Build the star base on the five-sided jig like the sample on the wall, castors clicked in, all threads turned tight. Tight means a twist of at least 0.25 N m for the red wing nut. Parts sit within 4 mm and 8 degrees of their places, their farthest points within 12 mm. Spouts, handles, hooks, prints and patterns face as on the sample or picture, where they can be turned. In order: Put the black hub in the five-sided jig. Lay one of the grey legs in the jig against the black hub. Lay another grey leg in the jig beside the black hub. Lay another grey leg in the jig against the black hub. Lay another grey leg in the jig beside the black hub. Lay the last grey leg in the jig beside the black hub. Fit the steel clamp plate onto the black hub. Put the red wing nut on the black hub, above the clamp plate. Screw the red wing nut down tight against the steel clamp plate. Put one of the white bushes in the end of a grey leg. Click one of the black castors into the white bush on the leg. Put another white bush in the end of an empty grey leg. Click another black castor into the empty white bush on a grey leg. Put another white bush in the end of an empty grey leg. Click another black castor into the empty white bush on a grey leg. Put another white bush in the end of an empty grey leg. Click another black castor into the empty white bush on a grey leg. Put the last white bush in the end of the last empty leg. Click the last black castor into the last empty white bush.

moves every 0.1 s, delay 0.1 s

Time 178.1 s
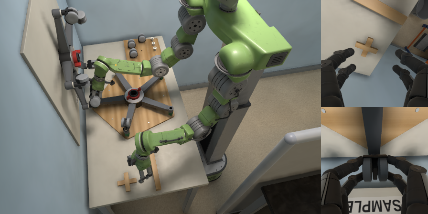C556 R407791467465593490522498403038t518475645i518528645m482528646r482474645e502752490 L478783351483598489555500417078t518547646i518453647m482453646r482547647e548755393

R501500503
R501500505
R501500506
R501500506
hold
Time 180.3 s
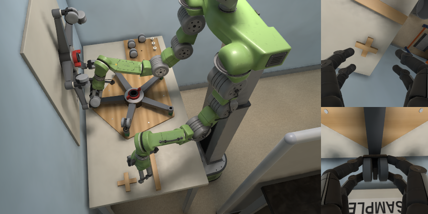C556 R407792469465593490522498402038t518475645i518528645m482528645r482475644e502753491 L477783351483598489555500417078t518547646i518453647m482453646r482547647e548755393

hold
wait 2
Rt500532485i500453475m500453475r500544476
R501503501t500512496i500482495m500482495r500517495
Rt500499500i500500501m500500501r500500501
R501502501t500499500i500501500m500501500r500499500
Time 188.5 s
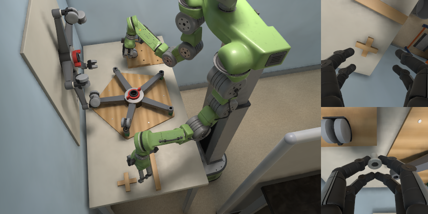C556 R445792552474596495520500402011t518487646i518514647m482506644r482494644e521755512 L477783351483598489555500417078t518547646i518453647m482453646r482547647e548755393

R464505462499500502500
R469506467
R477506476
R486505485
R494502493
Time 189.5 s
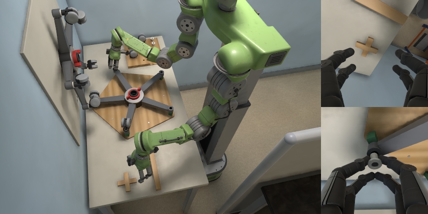C556 R425796532472596494520500402011t518487646i518514647m482506644r482494644e512755509 L477783351483598489555500417078t518547646i518453647m482453646r482547647e548755393

R501500501495500500500i500487494r500506497
R501500500497499500500
hold
R501499500499500500500
hold
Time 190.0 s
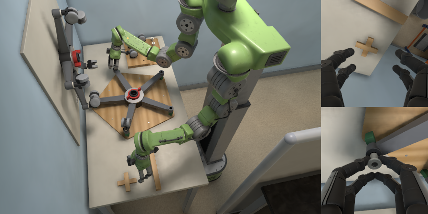C556 R425796532472595488521494402011t518487646i518513646m482506644r482494644e512755510 L477783351483598489555500417078t518547646i518453647m482453646r482547647e548755393

hold
R501500500
R501501500
R501503500
R500505500
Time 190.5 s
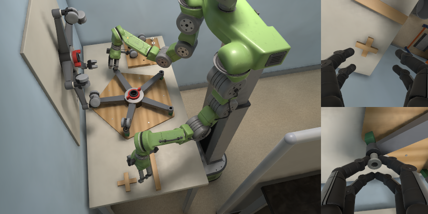C556 R425796532472595487520493402011t518487646i518513646m482506644r482494644e512755510 L477783351483598489555500417078t518547646i518453647m482453646r482547647e548755393

hold
hold
hold
R502498499
R502496499500500501500
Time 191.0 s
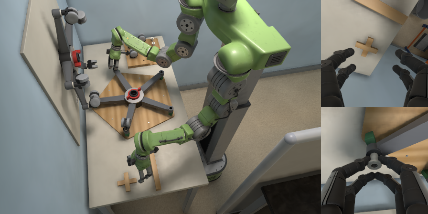C556 R425797532472595488520493402011t518487646i518513646m482506644r482494644e511755510 L477783351483598489555500417078t518547646i518453647m482453646r482547647e548755393

R503496499501500507500
R503497500502500512500
R503498499502500510500
R502498499
hold
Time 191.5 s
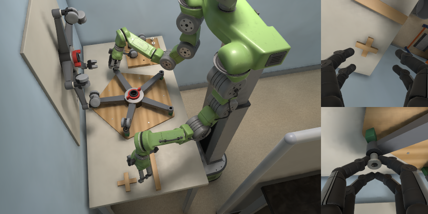C556 R425796532461592490521498402011t518487646i518513646m482506644r482494644e518757508 L478783351483598489555500417078t518547646i518453647m482453646r482547647e548755393

hold
hold
hold
R501499500500500497500
R501499500500500494500
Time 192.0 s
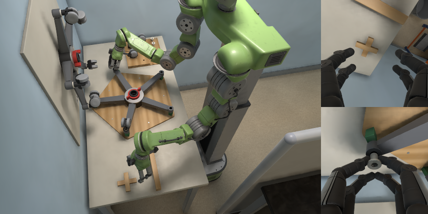C556 R425796532462592490521498402011t518487646i518513646m482506644r482494644e517757508 L477783351483598489555500417078t518547646i518453647m482453646r482547647e548755393

R500498500501500494500
R500499500501500496500
R500499500500500498500
hold
hold
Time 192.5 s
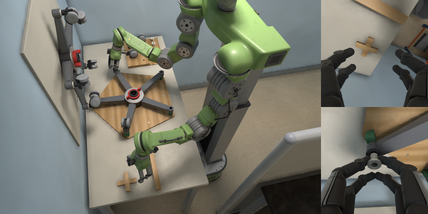C556 R425796532469594490521497402011t518487646i518513646m482506644r482494644e514756509 L477783351483598489555500417078t518547646i518453647m482453646r482547647e548755393

R502500500
R501501500
R501503500
R501504500
R501503500
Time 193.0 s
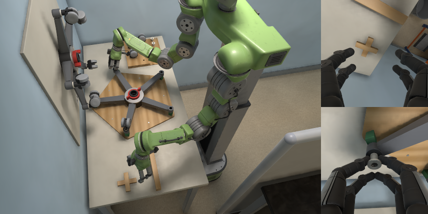C556 R425797532468594490521497402011t518487646i518513646m482506644r482494644e514756509 L477783351483598489555500417078t518547646i518453647m482453646r482547647e548755393

hold
hold
R501502499t500505498i500494498m500497499r500503499
Rt501500500i500499500m500499500r500501500
Rt500499500i500501500m500501500r500499500
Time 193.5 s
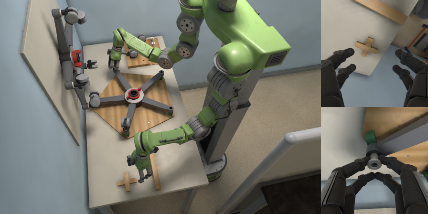C556 R425797532468594490521497402011t518487646i518514646m482507644r482494644e514756509 L477783351483598489555500417078t518547646i518453647m482453646r482547647e548755393

R502501500t500498500i500501500m500502500r500498500
Rt500497500i500502500m500502500r500498500
R501499500t500496500i500502500m500503500r500497500
R501490500t500491500i500509500m500511501r500488501
R502480502t500487500i500516500m500518502r500482502
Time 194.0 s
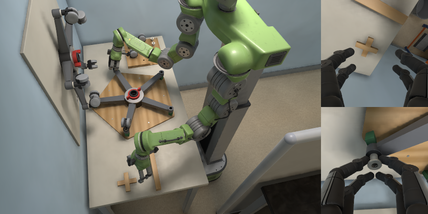C556 R425797532469594490521497402018t518483646i518516646m482510644r482491644e514756509 L477783351483598489555500417078t518547646i518453647m482453646r482547647e548755393

R509476512501500500500t501484500i500519500m500522502r500478502
R518478524501500498500t501486500i500517500m500520501r500480501
R526486536501500498500i500509500
R531496544501500497500
R533505548501500497500
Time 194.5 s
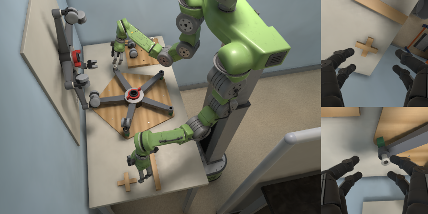C556 R433788543470595491521497402059t519463646i518538646m482536647r482464646e515754512 L477783351483598489555500417078t518547646i518453647m482453646r482547647e548755393

R534508549502500497500r500498500
R534510548502500497500m500501500
R533511546502501497500
R529511541502501497500
R525510535
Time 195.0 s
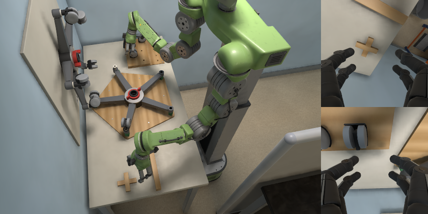C556 R450793567475596493520498402060t519462646i518538646m482538646r482462646e518753519 L477783351483598489555500417078t518547646i518453647m482453646r482547647e548755393

R519507526502500498500
R513504517
R506501508
R503500502
hold
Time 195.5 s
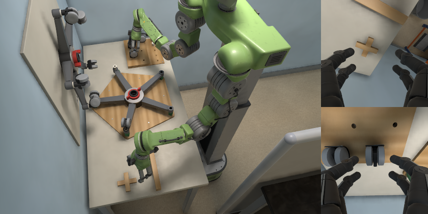C556 R457796578477597495520500402060t519462646i518538646m482538646r482462646e519752523 L477783351483598489555500417078t518547646i518453647m482453646r482547647e548755393

hold
hold
hold
R500506499
R500514499
R501520499
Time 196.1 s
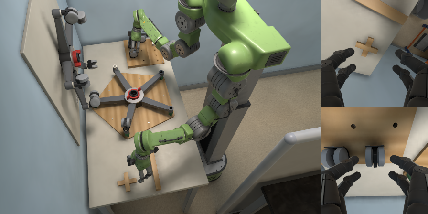C556 R456798577477597495520500402060t519462646i518538646m482538646r482462646e519753523 L477783351483598489555500417078t518547646i518453647m482453646r482547647e548755393

R501521499
R501518499
R501512499
R501505499
hold
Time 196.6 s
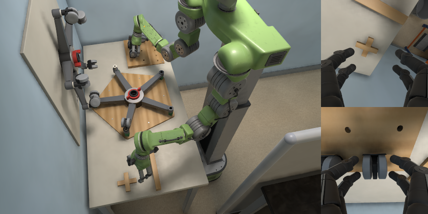C556 R456807577477597495520500402060t519462646i518538646m482538646r482462646e520755522 L477783351483598489555500417078t518547646i518453647m482453646r482547647e548755393

hold
hold
R502499500t500505500i500495500m500495500r500506500
R502500500t500511500i500489500m500489500r500511500
Rt500512500i500488500m500488500r500512500
Rt500504500i500496500m500496500r500504500
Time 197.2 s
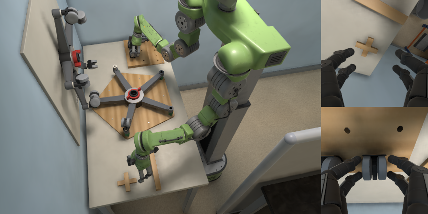C556 R457807577477597495520500402046t519470646i518531647m482531647r482469647e520755521 L477783351483598489555500417078t518547646i518453647m482453646r482547647e548755393

Rt500512497i500481495m500481495r500519495
Rt500529487i500458480m500458480r500542480
Rt500543475i500443461m500443461r500557461
R501497500t500543475i500443460m500444460r500557460
R502489500m500444461r500555461
R501480498501501501500t499541477r500555462
R498473492501506500500
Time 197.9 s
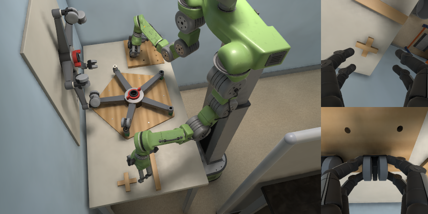C556 R457806577477597495520500402038t519474645i518528646m482527646r482474646e520755522 L477783351483598489555500417078t518547646i518453647m482453646r482547647e548755393

R493469483500512500500
R486469470499521500500
R482473460499528499500
R479475455500531499500
R478475455500532499500
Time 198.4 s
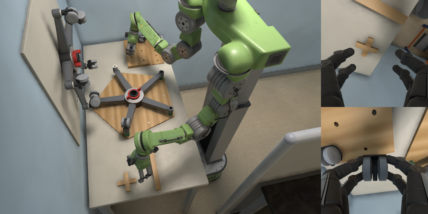C556 R451792566477597502493500400038t518474645i518528646m482528646r482474646e520754516 L477783351483598488555500417078t518547646i518453647m482453646r482547647e548755393

R478475455499532500500
R478475455498533500500
R478477455498533499500
R478480456499532499500
R481487460499529500500
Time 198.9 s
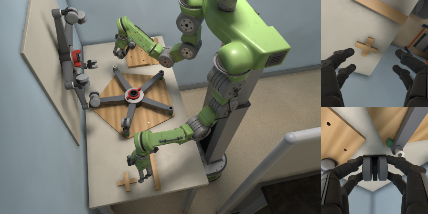C556 R440780544483598514439501421038t518474645i518528646m482528646r482474646e514753509 L477783351483598488555500417078t518547646i518453647m482453646r482547647e548755393

R484493467499524500500
R489498477498517500500
R493500484499512500500
hold
R500500497
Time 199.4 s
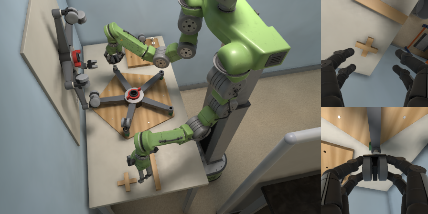C556 R432777529490598518414501450038t518474645i518528646m482528646r482474646e506750505 L477783351483598489555500417078t518547646i518453647m482453646r482547647e548755393

hold
hold
R501505501498499501500
R501511502497498502500
R501513501
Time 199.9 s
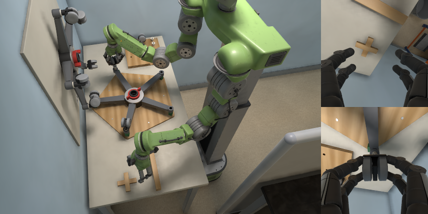C556 R432779528489598516414499450038t518474645i518528646m482528646r482474646e507751505 L477783351483598489555500417078t518547646i518453647m482453646r482547647e548755393

R501511500
R501511500
R501512500
R501513500499500500500
R501513500
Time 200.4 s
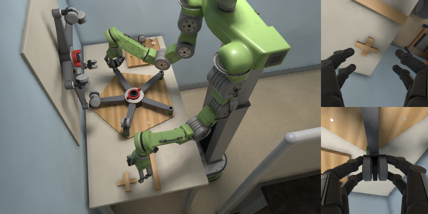C556 R432785528489598515414498449038t518474645i518528646m482528646r482474646e508753505 L477783351483598489555500417078t518547646i518453647m482453646r482547647e548755393

R501513500499500500500
R501516500499500499500
R501520500
R501523500
R501521501
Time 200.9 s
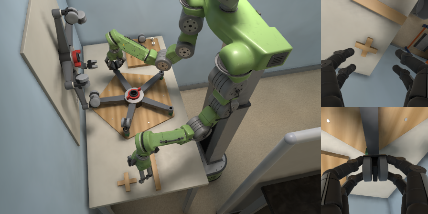C556 R432789528488598515414497450038t518475645i518528646m482528645r482474645e509755505 L478783351483598489555500417078t518547646i518453647m482453646r482547647e548755393

hold
hold
hold
R502505501499500499500
R502501501500500500500
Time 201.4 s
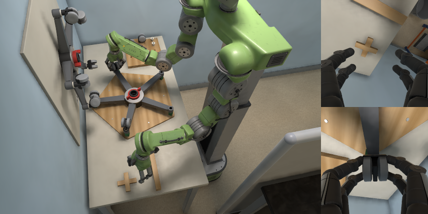C556 R432791528488598515414497450038t518475645i518528646m482528645r482474645e510756504 L478783351483598489555500417078t518547646i518453647m482453646r482547647e548755393

R505500502
R508500504
R511500506
R511500506
R508500504
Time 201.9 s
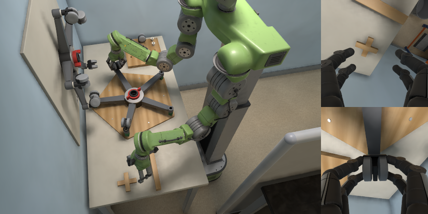C556 R434791530488598515414497450038t518475645i518528646m482528646r482474645e512756504 L477783351483598489555500417078t518547646i518453647m482453646r482547647e548755393

hold
hold
hold
R501507500499500499500
R501513500498500498500
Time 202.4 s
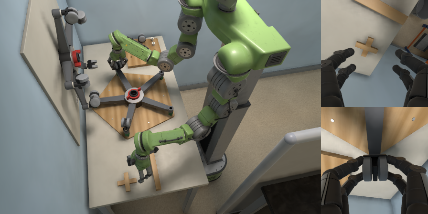C556 R435791530488598515414497450038t518475645i518528646m482528645r482474645e513757505 L477783351483598489555500417078t518547646i518453647m482453646r482547647e548755393

R501519500497500498500
R501525501496500497500
R501525501
hold
hold
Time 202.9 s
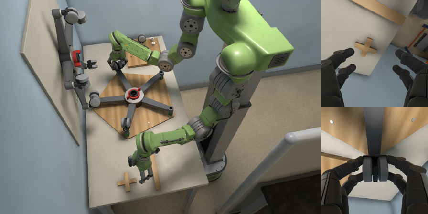C556 R435792530488598514413496450038t518475645i518528646m482528645r482475644e512756505 L479783350483598489555500417078t518547646i518453647m482453646r482547647e548755393

R501522501
R502512500500499498500
R502503500501499500500
R501501500501500500500
R500501500
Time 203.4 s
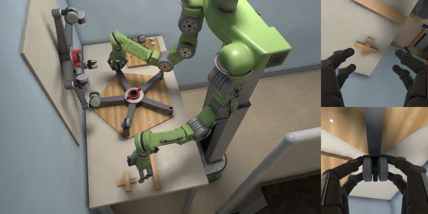C556 R435792530488598515414497450038t518475645i518528646m482528645r482475644e513757505 L477783351483598489555500417078t518547646i518453647m482453646r482547647e548755393

hold
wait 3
R501502500t500532485i500453475m500453476r500545476
Rt500512496i500482495m500482495r500517495
Rt500499500i500500501m500500501r500500501
Rt500499500i500501500m500501500r500499500
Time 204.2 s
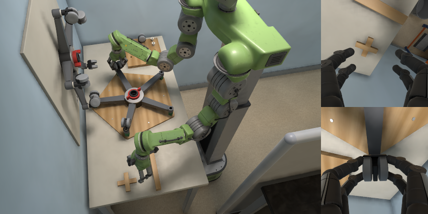C556 R435791530488598515414498450039t518474645i518529646m482528646r482474645e513757505 L477783351483598489555500417078t518547646i518453647m482453646r482547647e548755393

Rt500499500i500501500m500501500r500499500
R502502500t500499500i500501500m500501500r500499500
Rt500495500i500504500m500503500r500496500
Rt500493501i500504500m500505500r500494501
Rt500495501i500504500
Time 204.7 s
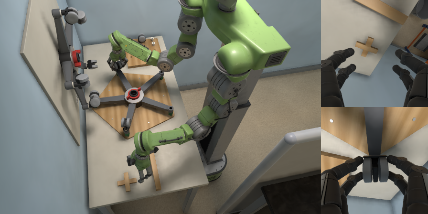C556 R435792530489598515414498450048t518469645i518533646m482532646r482470645e513757504 L477783351483598489555500417078t518547646i518453647m482453646r482547647e548755393

Ri500502500m500502500
Re500498499 L501499500e499500500
R500494500e500493499 L501494500e499496500
R500486500r500499500e499488499 L501486500e499489499
R501479500e498485500 L501479500e498484499
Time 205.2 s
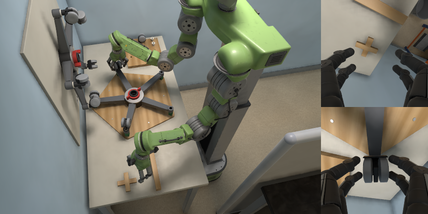C556 R435791530489598515414498450054t518465646i518535646m482535646r482466646e513756504 L477782351483598489555500417078t518547646i518453647m482453646r482547647e548755393

R502480500e498485500 L501480500e499483499
R501483500e499485500 L501483500e499484500
R501487500e500485500 L501488500e501486500
Re502488499 Le502490501
hold
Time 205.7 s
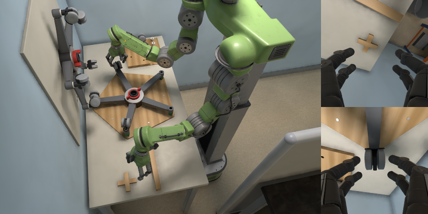C556 R435782530488598515414498450054t518465646i518535646m482535646r482465646e513748505 L477773351483598489555500417078t518547646i518453647m482453646r482547647e548747392

hold
Re500500499 Le500501500
hold
R501497499500498500500
R503491497501495500500
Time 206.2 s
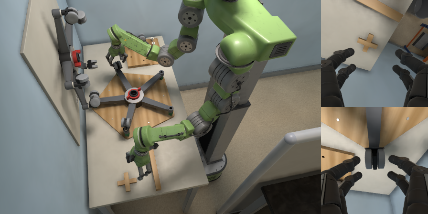C556 R435782530488598515414498449054t518465646i518535646m482535646r482465646e513746504 L477773351483598489555500417078t518547646i518453647m482453646r482547647e548745393

R506486494501489500500
R511487490501480500500
R514492487501472500500
R516496485501468500500
R516498485501467501500
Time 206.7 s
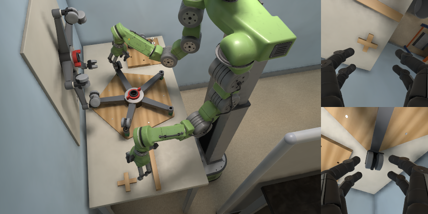C556 R439777525484598513434499425054t518465646i518535646m482535646r482465646e517746503 L477773351483598489555500417078t518547646i518453647m482453646r482547647e548745393

R515499485501467501500
R515500485501467500500
R515500484501467500500
R516500484500467501500
R516500485500467501500
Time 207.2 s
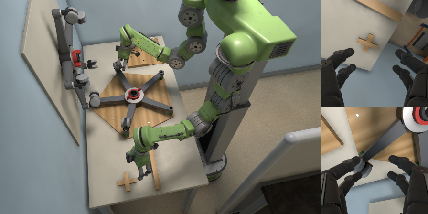C556 R446777517478598503487500401054t518465646i518535646m482535646r482465646e528747501 L477773351483598489555500417078t518547646i518453647m482453646r482547647e548745393

R515501486500469501500
R512500488500473501500
R510500490500478500500
R507500493500484500500
R505500495500490500500
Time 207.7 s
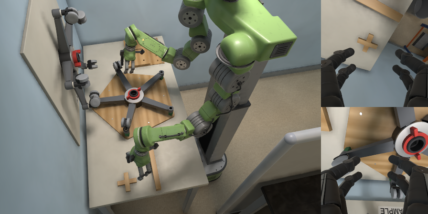C556 R453777510478597492537500407054t518465646i518535646m482535646r482465646e535747499 L477773351483598489555500417078t518547646i518453647m482453646r482547647e548745393

R503500498500495500500
hold
hold
hold
B499499499
B497493497
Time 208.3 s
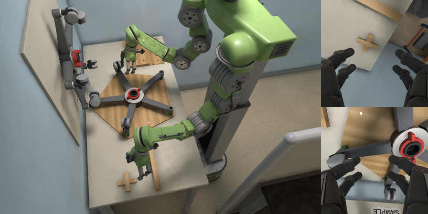C556 R453778509478597491541500409054t518465646i518535646m482535646r482465646e536747499 L477773351483598489555500417078t518547646i518453647m482453646r482547647e548745393

B493483493
B487471488
B482461483
B478452479
B475446477
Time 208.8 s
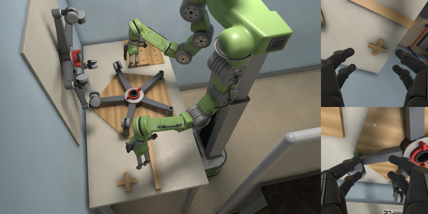C556 R458778531478597492536501407054t518465646i518535646m482535646r482465646e541747518 L475773372483598490551500414078t518547646i518453647m482453646r482547647e548745411

B472441475
B471438473
B471437472
B471438472
B472441474
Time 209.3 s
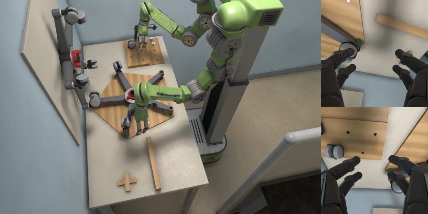C556 R471778572477597494528500404054t518465646i518535646m482535646r482465646e550747547 L474773412482598491544500410078t518547646i518453647m482453646r482547647e549745440

B475446477
B479453480
B483461483
B487471487
B492482492
